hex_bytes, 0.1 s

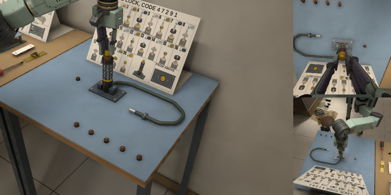R -91 497 897, 0 100 0, -90 0 44, 18. Base. Camera 679, 5 61 79, 100 -8 0

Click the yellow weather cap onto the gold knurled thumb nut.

7FD8007F3800800800E5C800800800
